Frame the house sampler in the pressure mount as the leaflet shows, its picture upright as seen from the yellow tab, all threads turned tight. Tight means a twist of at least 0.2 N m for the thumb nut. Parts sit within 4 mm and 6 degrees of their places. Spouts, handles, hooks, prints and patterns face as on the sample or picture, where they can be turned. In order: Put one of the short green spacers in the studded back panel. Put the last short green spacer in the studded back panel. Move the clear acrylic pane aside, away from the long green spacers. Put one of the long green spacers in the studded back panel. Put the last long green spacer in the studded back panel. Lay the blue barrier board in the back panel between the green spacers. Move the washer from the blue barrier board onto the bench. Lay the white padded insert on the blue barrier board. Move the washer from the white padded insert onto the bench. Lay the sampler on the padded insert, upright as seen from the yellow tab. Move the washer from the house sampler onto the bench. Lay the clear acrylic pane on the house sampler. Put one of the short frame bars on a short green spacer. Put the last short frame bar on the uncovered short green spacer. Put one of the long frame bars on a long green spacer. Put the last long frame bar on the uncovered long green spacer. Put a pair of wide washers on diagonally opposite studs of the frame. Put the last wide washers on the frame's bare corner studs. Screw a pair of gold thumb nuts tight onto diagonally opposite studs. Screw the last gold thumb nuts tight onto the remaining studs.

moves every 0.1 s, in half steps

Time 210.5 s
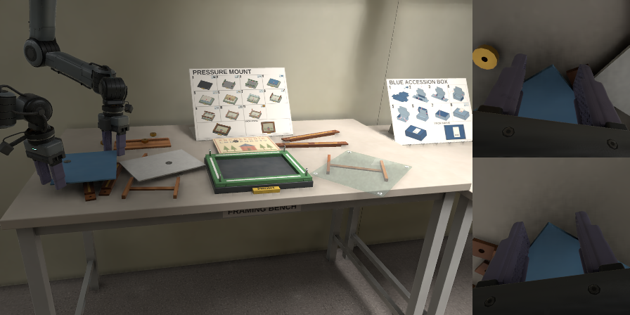C522 R376614478504600507412500548050e293538450 L398614540495600493587501451051e326537587

R501440508 L497440492
R501456508 L497456494496498501500
R501476508502500500500 L499476492
L499492492
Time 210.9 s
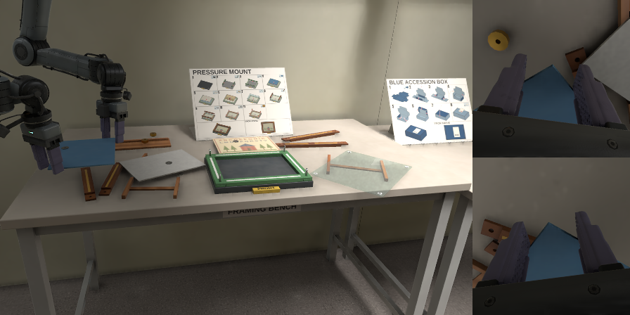C522 R376603478504600508412500548049e290538462 L398603540495600493588501452050e321536581

L499498492498498500506
hold
hold
R503498508502498500506
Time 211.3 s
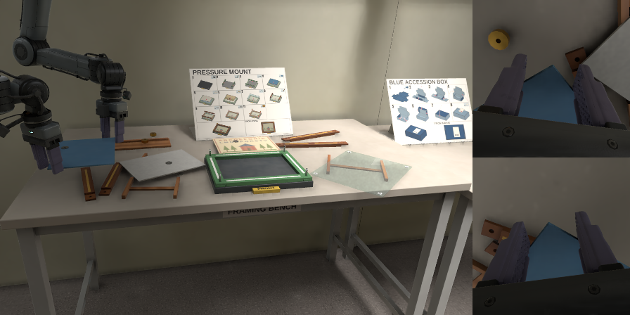C522 R376603478504600507412500548049e290538462 L398603540495600493588501452050e321536581

hold
hold
hold
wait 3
B503499503
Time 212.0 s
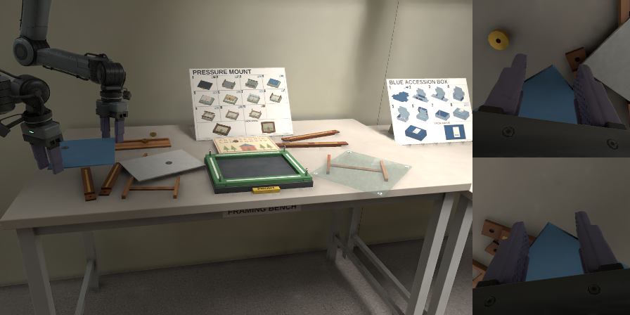C522 R377603478504600507412500548049e291538462 L398603540495600493588501452050e321536581

B509498510
B518497521
R505498507 B528496533
B537495544
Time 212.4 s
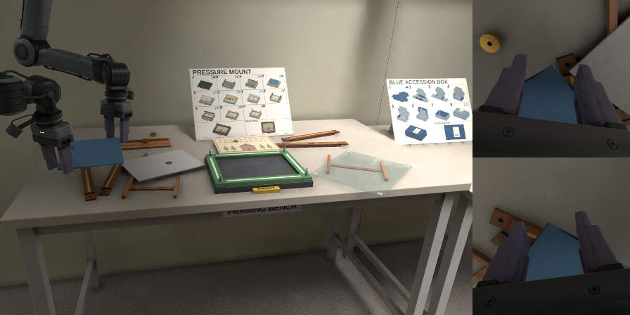C522 R385603478503600507409500542049e301538457 L403603542496600493591501458050e325536577

B544494553
B551494560
R501498508504500499500 B557494566
R504498509 B560493571
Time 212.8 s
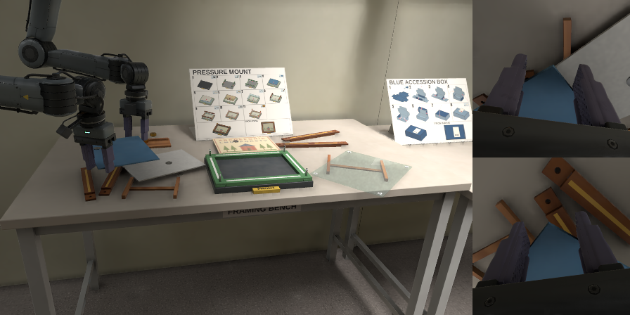C522 R413603482502600508403500525049e334538446 L419603548497600492597501475050e335536568

B562493574
B564493576
L501498496498500498506 B564493576
B562493573
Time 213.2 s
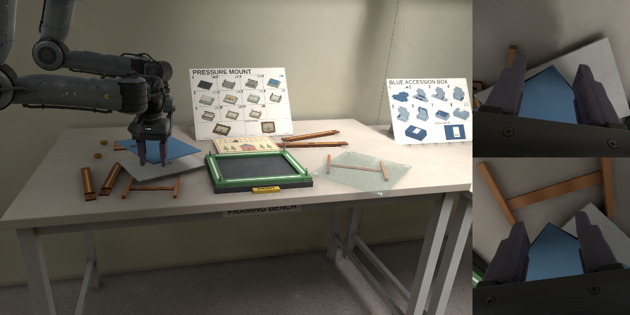C522 R447603494500600508400500502049e378538441 L438603560500600491600500499050e350536560

L501500494 B559494570
B555494565
B549494558
B541495549
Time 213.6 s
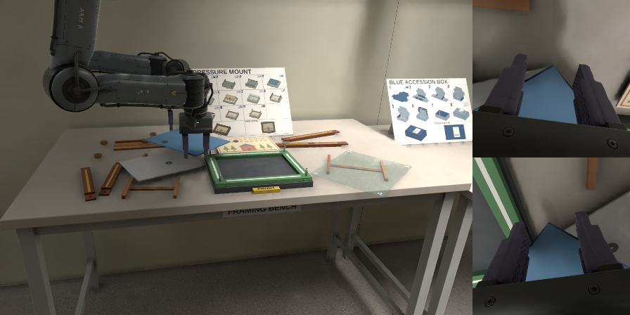C522 R471603509498600508401500484049e417538445 L450603572502600491599500517050e365536556

B533495540
B525496530
B516498519
B507499508
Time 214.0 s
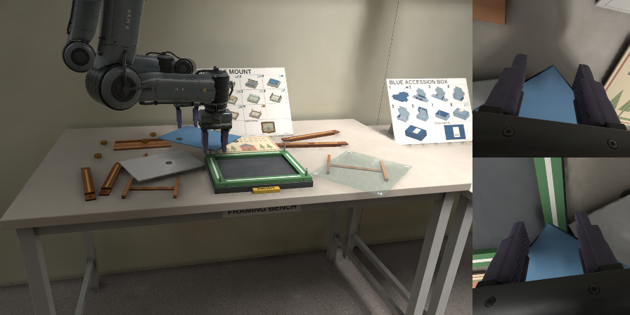C522 R485603521497600508404500472049e435538450 L456603581503600492596500529050e373536555

hold
hold
hold
hold
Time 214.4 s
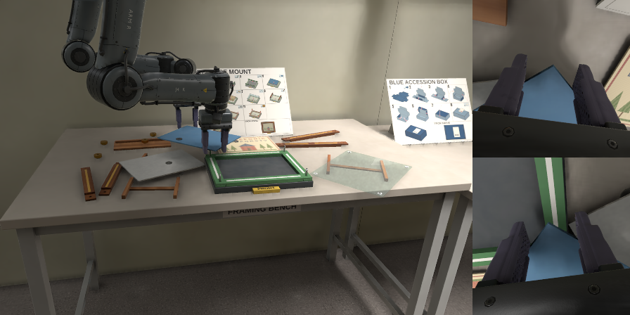C522 R485603521497600508404500472049e435538450 L456603581502600492596500529050e373536555

hold
hold
R496498509 L504498491
L506498491
R494498511
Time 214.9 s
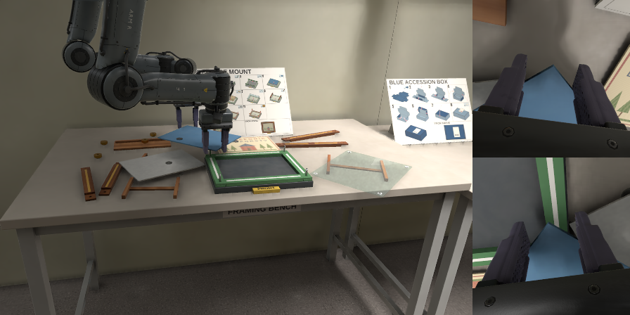C522 R485603521497600508404500472049e435538450 L456603581502600492596500529050e373536555

hold
L504500489
hold
R498498509504498501500 L508500486
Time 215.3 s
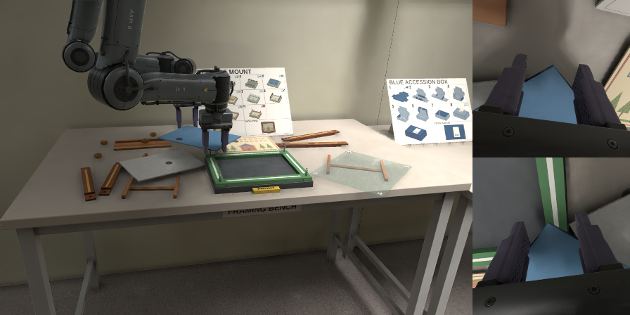C522 R485603521497600507404500472049e435538450 L456603581502600492596500529050e372536556

R517498505504492501500 L514498477498494498500
R538498499504486501500 L522498463498488498500
R558498493504480501500 L532498451498482498500
R571500487504476501500 L540500442496478499500
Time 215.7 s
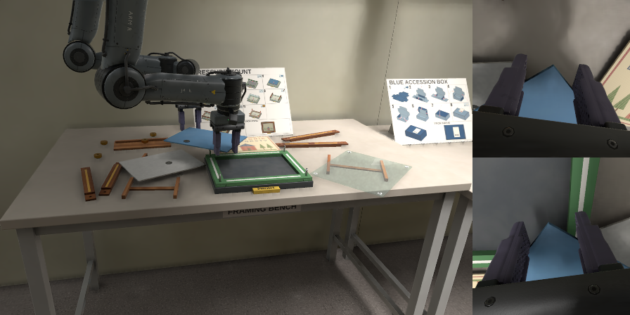C522 R496603518496600508408500461049e435539457 L460603574502600493592501540050e372537560

R577500488502474502500 L543498435495476497500
R577498488502474500500 L545498433497474496500
R575498488502474502500 L547498432497476496500
R573500489502474502506 L547496432495476497506
